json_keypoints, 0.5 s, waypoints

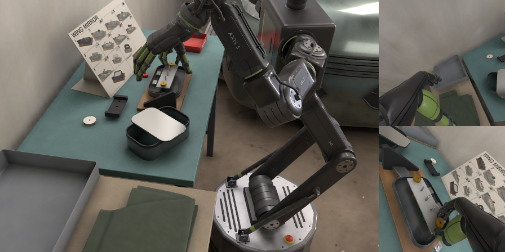R 418 -298 895, 0 -1 -100, 95 30 0, 27, tips 17 26 124, 25 66 125, 6 68 125, -10 43 57, -22 42 51. L 459 381 1273, 0 0 -100, -100 0 0, 96, tips 15 12 123, 21 -106 124, 4 -106 125, -13 -107 122, -28 -104 102. Base. Camera 467 1227 1791, -7 -77 -63, -100 8 1
{"right": {"points": [418.2, -297.0, 1015.2, 395.6, -304.6, 895.3, 440.2, -290.8, 895.1], "thumb": [16.7, 25.7, 124.1], "index": [25.0, 66.4, 125.2], "middle": [5.6, 68.4, 124.6], "ring": [-9.9, 42.6, 56.5], "little": [-21.7, 41.7, 51.3]}, "left": {"points": [459.2, 381.5, 1392.8, 400.9, 381.4, 1272.9, 516.9, 381.5, 1272.7], "thumb": [15.1, 12.0, 123.1], "index": [21.1, -105.7, 124.2], "middle": [4.0, -106.2, 125.3], "ring": [-12.5, -106.9, 121.5], "little": [-28.1, -104.4, 102.2]}, "base": [0.0, 0.0, 0.000]}

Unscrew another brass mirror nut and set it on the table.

{"right": {"points": [419.7, -297.5, 1015.3, 392.7, -297.4, 895.6, 443.9, -299.9, 895.0], "thumb": [15.0, 23.8, 124.1], "index": [24.1, 69.5, 125.1], "middle": [6.6, 69.7, 124.9], "ring": [-9.8, 40.9, 64.3], "little": [-21.4, 39.8, 58.0]}, "left": {"points": [459.0, 381.8, 1392.8, 400.8, 381.6, 1272.9, 516.8, 381.7, 1272.7]}, "base": [0.0, 0.0, 0.001]}
